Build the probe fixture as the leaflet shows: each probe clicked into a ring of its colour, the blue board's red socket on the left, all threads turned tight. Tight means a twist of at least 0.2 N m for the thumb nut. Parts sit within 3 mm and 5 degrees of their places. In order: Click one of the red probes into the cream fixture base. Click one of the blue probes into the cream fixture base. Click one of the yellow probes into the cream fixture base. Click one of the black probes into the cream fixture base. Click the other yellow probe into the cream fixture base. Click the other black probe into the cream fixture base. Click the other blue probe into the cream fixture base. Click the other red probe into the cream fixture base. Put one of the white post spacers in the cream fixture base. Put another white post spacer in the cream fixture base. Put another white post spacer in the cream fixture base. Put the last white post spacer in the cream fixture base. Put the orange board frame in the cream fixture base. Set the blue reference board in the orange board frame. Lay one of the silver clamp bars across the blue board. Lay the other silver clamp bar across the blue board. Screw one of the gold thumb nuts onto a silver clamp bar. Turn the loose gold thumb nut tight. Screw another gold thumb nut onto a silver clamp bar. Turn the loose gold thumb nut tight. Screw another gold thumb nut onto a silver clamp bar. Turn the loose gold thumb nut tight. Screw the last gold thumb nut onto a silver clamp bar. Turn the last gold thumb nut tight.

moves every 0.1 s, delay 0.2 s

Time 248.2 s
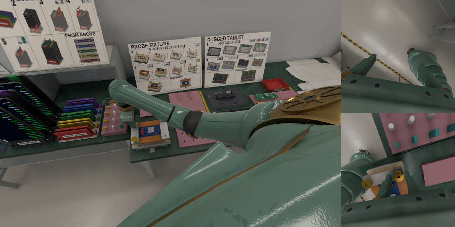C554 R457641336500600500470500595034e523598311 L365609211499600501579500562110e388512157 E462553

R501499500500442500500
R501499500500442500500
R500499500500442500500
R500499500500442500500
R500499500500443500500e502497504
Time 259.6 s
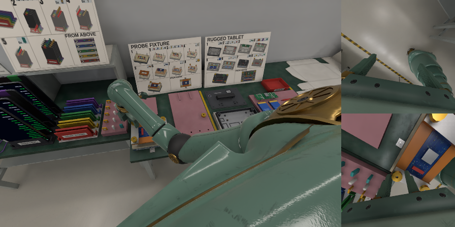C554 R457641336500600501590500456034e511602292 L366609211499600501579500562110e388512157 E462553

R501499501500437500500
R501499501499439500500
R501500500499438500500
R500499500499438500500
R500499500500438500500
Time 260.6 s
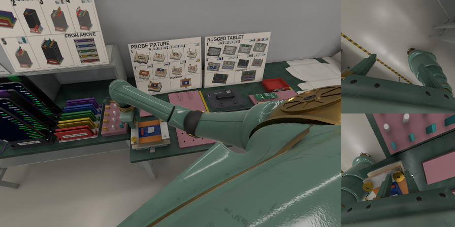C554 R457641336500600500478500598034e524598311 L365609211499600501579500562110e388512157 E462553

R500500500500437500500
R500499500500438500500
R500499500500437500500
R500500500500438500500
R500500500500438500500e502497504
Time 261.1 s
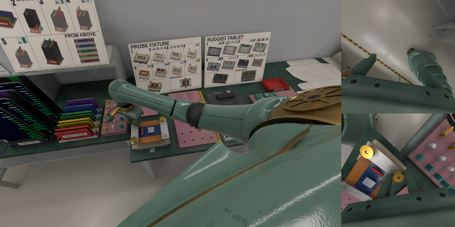C554 R457641336501600500403500522034e526594317 L365609211499600501579500562110e388512157 E462553

R501499500500438500500
R501499500500438500500
R500499500500438500500
R500500500499438500500
R500500500500441500500
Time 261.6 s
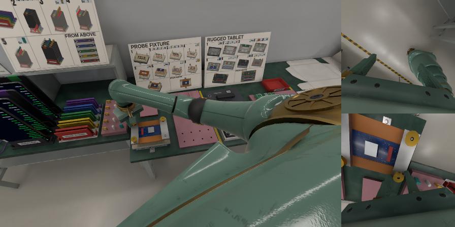C554 R457641336500600501438501422034e527592320 L365609211499600501579500562110e388512157 E462553

R500499500500456500500e501500501
R500499500500475500466
R500500499500489500500
hold
hold
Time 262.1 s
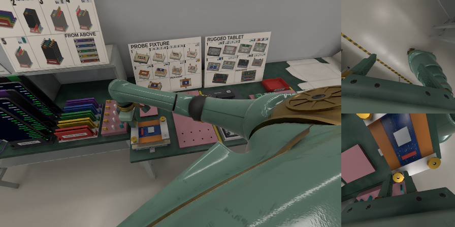C554 R457641336500600501499501400024e527591321 L366609211499600501579500562110e388512157 E462553

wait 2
R500499499500525500500
R500500499500550500500
R500500499500561500500
R500500500500562501500
R501500500500563501500e499506493
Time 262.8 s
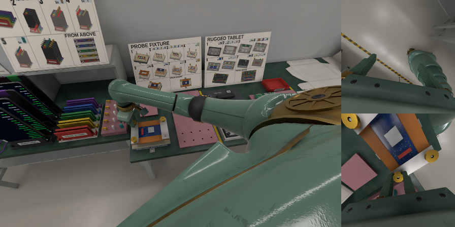C554 R457641336501600501456501410024e527591320 L366609211499600501579500562110e388512157 E462553

R501500500500563501500
R501500500500563500500
R501500500500562500500
R501500500500562500500
R501500500500562500500e497507491
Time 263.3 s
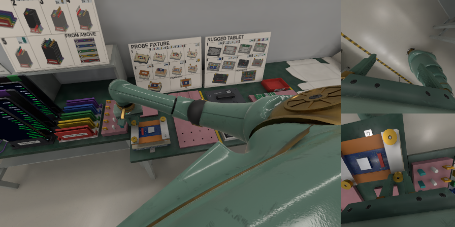C554 R457641336500600500400500501024e526594317 L366609211499600501579500562110e388512157 E462553

R501500500500562500500
R501500500500563500500
R502500499500562500500
R502500499500563500500e496507487
R502500499500562500500
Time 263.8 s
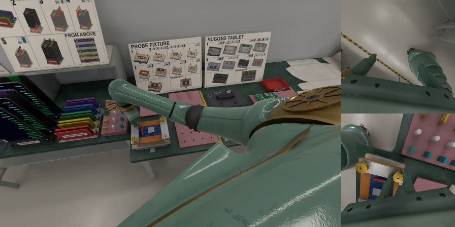C554 R457641336500600500458500591024e524597313 L366609211499600501579500562110e389512157 E462553

R502500499500563500500
R502500499500563500500
R502500498500562500500
R502501498500561500500
R502501498500562500500
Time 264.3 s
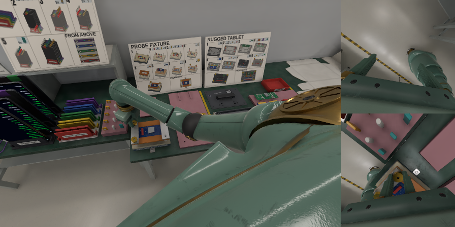C554 R457641337500600500563500578024e521600305 L366609211499600501579500562110e389512156 E462553

R502501498499563500500
R502501497499563500500
R502501497499563500500
R501501497499558500500
R501501497499544500500
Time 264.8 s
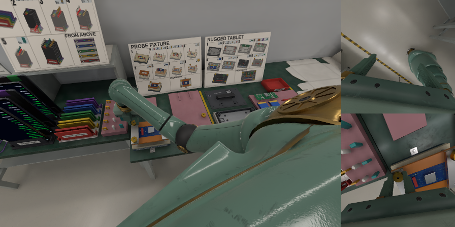C554 R457641337500600501597500477024e514602295 L366609211499600501579500562110e389512156 E462553

R501501497500525500510
R501501497499511500500
R501500498499504500500
hold
R500500500
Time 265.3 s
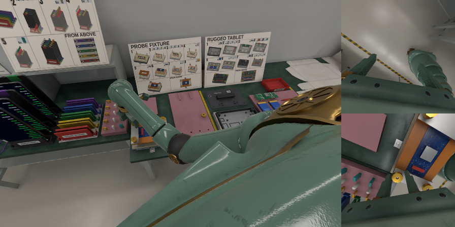C554 R457641336500600500570500429034e509602290 L366609211499600501579500562110e388512157 E462553

hold
hold
hold
R500499500500477500500e508501510
R500499500500453500500
R501499501500442500500
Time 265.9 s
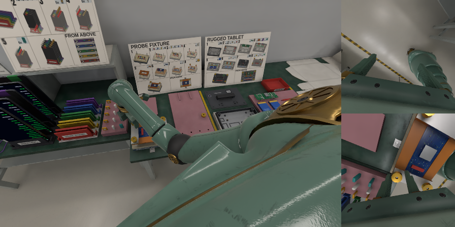C554 R457641336500600500577500437034e510602291 L366609211499600501579500562110e388512157 E462553

R501499501500441500500
R500499500500442500500e515497522
R500500500499442500500
R500500500499443500500
R500499500499443500500
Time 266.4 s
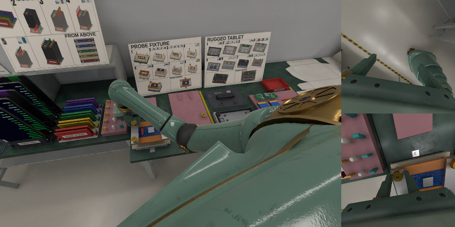C554 R457641336501600501593499536034e518601301 L365609211499600501579500562110e388512157 E462553

R500499500499442500500
R501499501500441500500
R501500500500443500500
R500499500500442500500
R500499500499442500500
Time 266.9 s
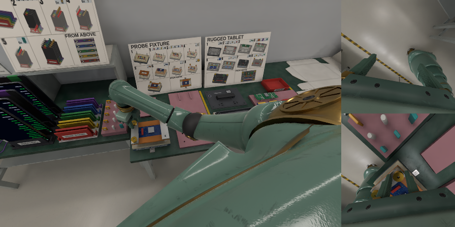C554 R457641336501600501516499599034e523599309 L365609211499600501579500562110e388512157 E462553

R500499500499442500500
R500499500499442500500
R501500500500442500500
R500499500500442500500
R500500500500442500500
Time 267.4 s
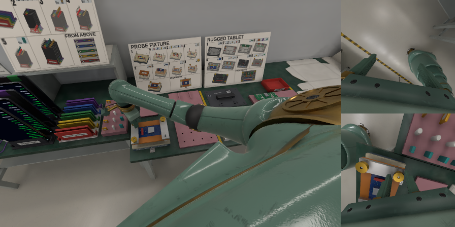C554 R457641336501600500423500564034e525595315 L365609211499600501579500562110e388512157 E462553

R500499500500442500500
R501499500500442500500e502498504
R501499500500442500500
R500500500499445500500
R500500500500459500500
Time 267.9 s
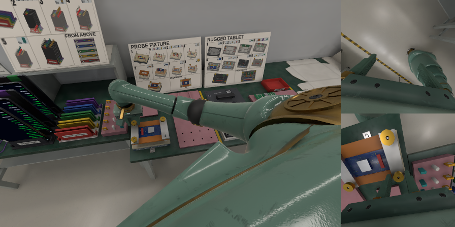C554 R457641336501600501406501465034e526593318 L366609211499600501579500562110e388512157 E462553

R500500500500476500466
R500499500500489500500
hold
hold
hold
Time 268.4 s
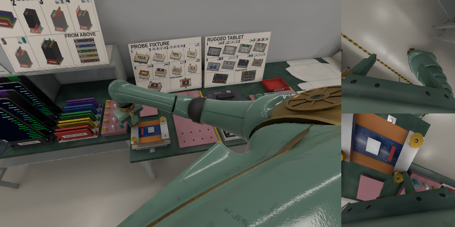C554 R457641336501600501429501429024e527592320 L366609211499600501579500562110e388512157 E462553

hold
R500499500500523501500
R500499500500546501500
R500499500500557501500e498505493
R501499500500558501500
R501499500500558501500
R501499500500558500500
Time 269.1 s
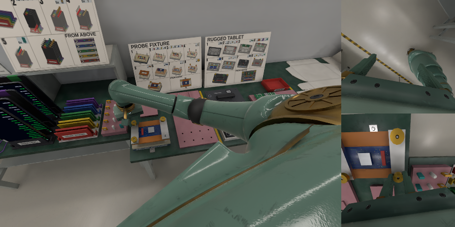C554 R457642336501600500401501484024e526594317 L366609211499600501579500562110e388512157 E462553

R501499500500558500500
R501500500500558500500e497506492
R502500500500558500500
R502500500500558500500
R502500500500558500500
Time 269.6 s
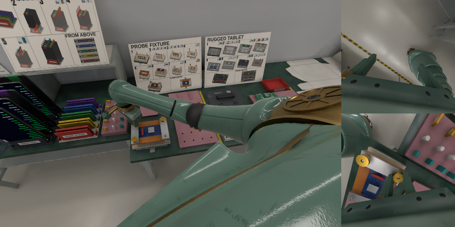C554 R457641336500600500436500577024e525596314 L366609211499600501579500562110e389512157 E462553

R502500499500558500500e495507488
R503500499500558500500
R503500499500558500500
R503500498500557500500
R503500498500556500500
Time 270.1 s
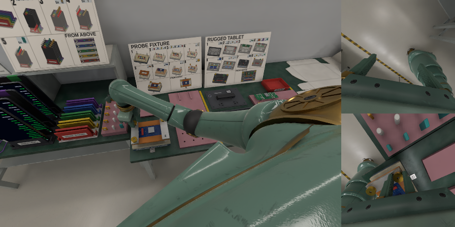C554 R457641336500600500535500594024e522599308 L366609211499600501579500562110e389512156 E462553

R502500498500546499500
R502500497500537499500
R502500497500531500500
R502500497499530500500
R502500497499530500500
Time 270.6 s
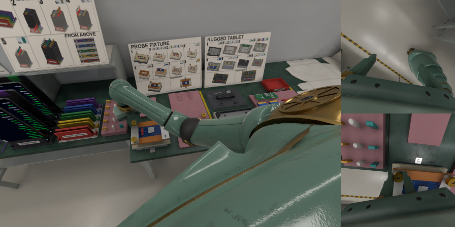C554 R457641337500600501593500537024e519601302 L366609211499600501579500562110e389512156 E462553

R502500497499528500500
R502500497499518499500
hold
hold
hold
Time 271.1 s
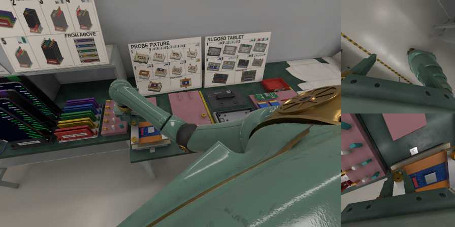C554 R457641337500600501600500496024e516602299 L366609211499600501579500562110e389512156 E462553

R501500499500501500510
R501498500500499500500
R501492501500491500500
R502486501500483500500
R513483503500475500500
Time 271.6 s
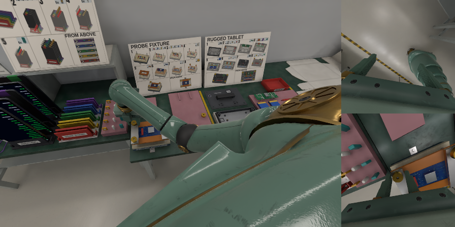C554 R457641337500600501600500497034e516602299 L365609211499600501579500562110e388512157 E462553

R527485506499470500500
R541491510499467499500e528509505
R549497513500467499500e545507517
R553500514500467499500e560501528
R553500513500467499503e566494531
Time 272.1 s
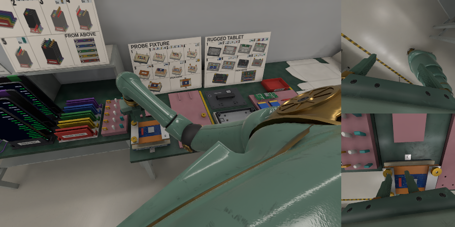C554 R469634340499600501589500545034e528605302 L366609211499600501579500562110e388512157 E462553

R554500513499466499500e567488529
R553500513499466500500e564483524
R554500513499466500500e562480518
R553500512499467500500e554483506
R553500512499467499500e545489496
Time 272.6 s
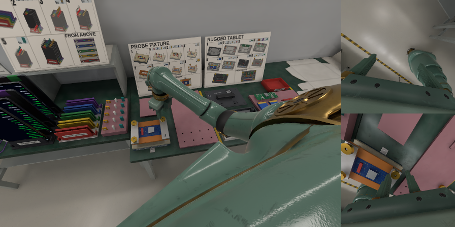C554 R496634347499600501548499587037e561599315 L366609211499600501579500562110e388512157 E462553

R553500513500467499500e539492490
R554500513500466499500e537493487
R553500513500466500500e534493486
R552501512500467500500e529494485
R551503512500467499500e524496483
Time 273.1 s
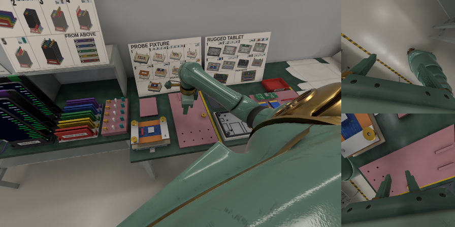C554 R524634353500600500490500600037e582594310 L365609211499600501579500562110e388512157 E462553

R544514510500467499500e513505480
R535527508500467499500
R520533504500472499500
R508531502501478499500
R500522500501487499500
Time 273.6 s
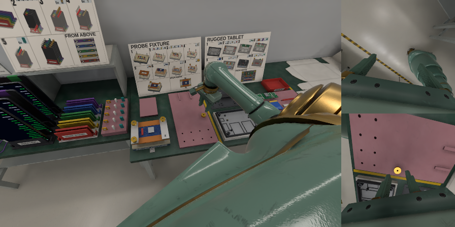C554 R546641359500600499437500577037e587597301 L365609211499600501579500562110e388512157 E462553

R499513499
R499506500
hold
hold
hold
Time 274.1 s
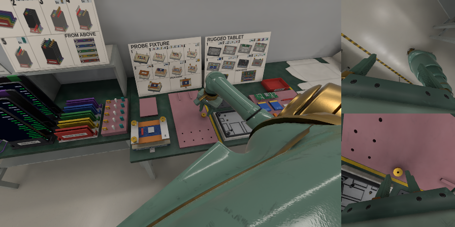C554 R546650359500600500425500566037e586599299 L365609211499600501579500562110e388512157 E462553

hold
R500503499
R500506498
R500510499
R500511499e494505496
R500509500
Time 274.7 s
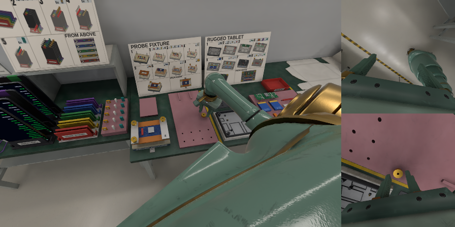C554 R546652359500600500425500567037e585599298 L365609211499600501579500562110e388512157 E462553

R500506500
R500504500
R500503500
hold
hold
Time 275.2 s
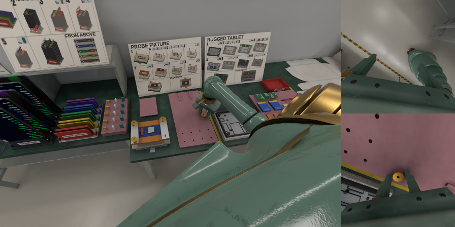C554 R546656359500600500425500567037e583601297 L365609211499600501579500562110e388512157 E462553

hold
R500500499500500500463
hold
hold
hold
hold
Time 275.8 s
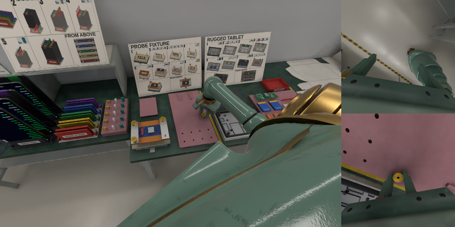C554 R546656359500600500425500567026e583601297 L365609211499600501579500562110e388512157 E462553

hold
R501494500
R501487500500498500500
R500479500500490500500
R499473499500480500500
R496466497500468500500e512487511
R490465493499461500500e511486512
R482469487499458500500e507487512
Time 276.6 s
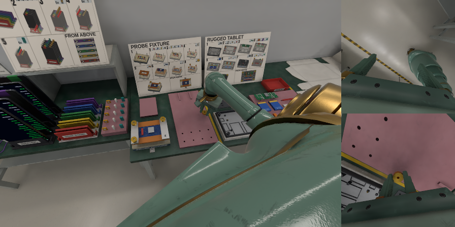C554 R546646358501600500414500550026e588596300 L365609211499600501579500562110e388512157 E462553

R476476482499457500500e503491511
R471484478500457500500e497497508
R468490476500457500500e492501507
R467494476499456500500e487505506
R467497475499456501500e484508504
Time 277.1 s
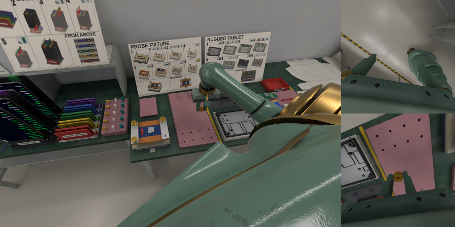C554 R535634350501600501403501477026e589593305 L365609211499600501579500562110e388512157 E462553

R467499475499457501500e483509504
R467500476500458500500e485503509
R467500476500458500500e484502511
R467499476500458500500e483501512
R467499475499458501500e480502511
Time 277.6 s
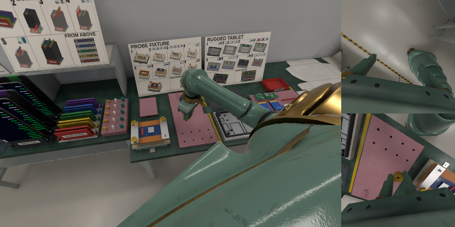C554 R518633337501600500447501415026e580596309 L365609211499600501579500562110e388512157 E462553

R468499476499458501500e477503509
R468500475500457501500e476502510
R469501477500459500500e474504507
R476505482500465500500e478509498
R484509488500472500500e484512490
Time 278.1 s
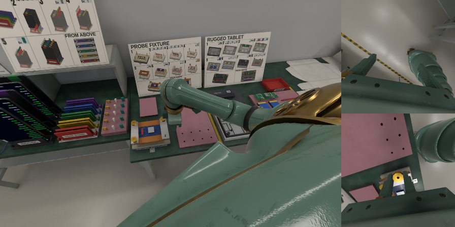C554 R501633325500600501522501402026e568597314 L366609211499600501579500562110e388512157 E462553

R493509494500484500500
R498506498
R500503500
R501501500
R501500500
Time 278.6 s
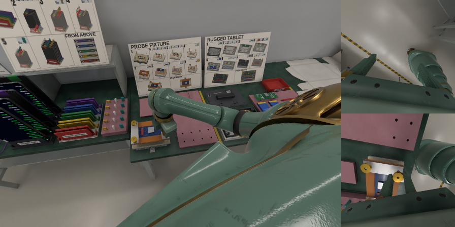C554 R495637320500600500553500415026e564601311 L365609211499600501579500562110e388512157 E462553

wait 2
R500500500
R500501500
R501503500
R501505500
R500506500
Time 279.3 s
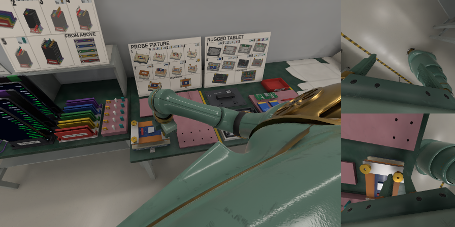C554 R495637320500600500552500415026e564601310 L365609211499600501579500562110e388512157 E462553

R500505500
R501506499
R501506500
R501504500
R501499500
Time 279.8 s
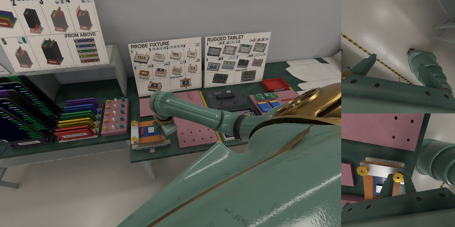C554 R495640320500600500552500415026e564603308 L366609211499600501579500562110e388512157 E462553

hold
hold
hold
hold
hold
R501499500500523500500
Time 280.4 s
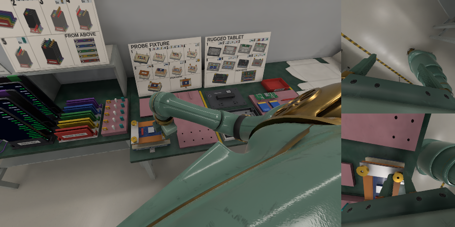C554 R495640320500600500552500415026e564603308 L366609211499600501579500562110e388512157 E462553

R501500500500547500500e500500500
R501500500500560500500
R501499500500561500500e500501499
R501499500500561500500
R501499500500560501500e500501498
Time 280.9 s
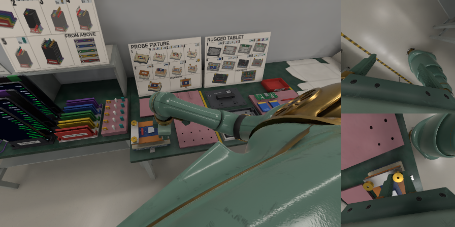C554 R495640320500600500480500402026e564602308 L366609211499600501579500562110e388512157 E462553

R501500500500560501500
R501500500500560500500e500501499
R501500500500561500500
R501499500500560500500e499500499
R501499501500560500500
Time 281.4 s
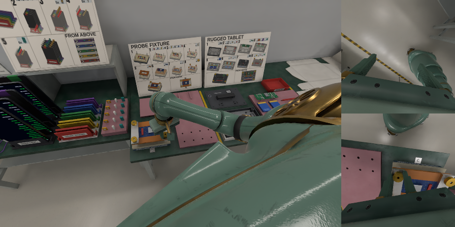C554 R495640320500600500404500471026e564603308 L366609211499600501579500562110e389512157 E462553

R501500501500560500500e499501499
R501500501500560500500
R501500501500561500500e500501499
R501500500500560500500
R502499500500560500500e500501498
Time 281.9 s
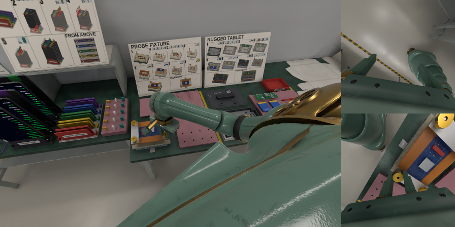C554 R495640320500600500429500571026e564603308 L366609211499600501579500562110e388512157 E462553

R502499500500560500500
R502500500500561500500e500501499
R502500500500560500500
R501500500500560500500e500501499
R501500500500559500500
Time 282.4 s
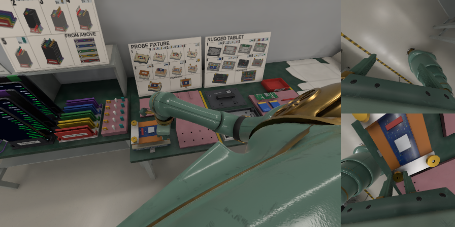C554 R495640320500600500530500595026e564603307 L366609211499600501579500562110e389512157 E462553

R501500500500560500500e500501498
R501500500500560500500
R501500500500559500500e500501498
R501500500500559500500
R501500500500558500500e500501498
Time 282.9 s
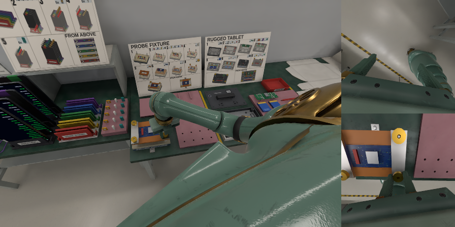C554 R495640320500600500598500520025e564603307 L366609211499600501579500562110e388512157 E462553

R501500500500542500500
R501500500500525500510
R501500500500511500508
R501499500500504500500
hold
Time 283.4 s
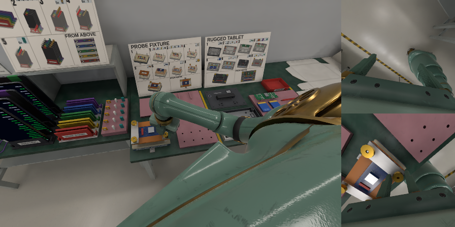C554 R495641321500600500590500457033e564603307 L365609211499600501579500562110e388512157 E462553

hold
R500500499
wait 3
R500500500500477500500e499501498
R500500500500454500500
R500500500500443500500e500501500
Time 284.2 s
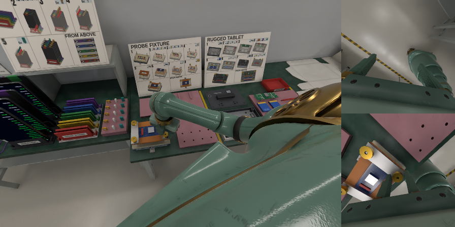C554 R495641320500600500591500458033e564603307 L365609211499600501579500562110e388512157 E462553

R500499500500442500500
R500499500500441500500e500500500
R500499500500442500500
R501500500500443500500e500500499
R501500500500442499500
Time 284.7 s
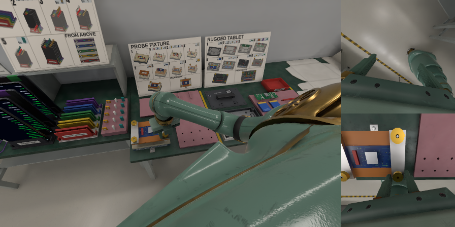C554 R495640320500600500583500555033e564603307 L365609211499600501579500562110e388512157 E462553

R500500500500443499500e499501500
R500500500500442500500
R500500500500442500500e501501499
R501499500500442500500
R500500500500442500500e500500500
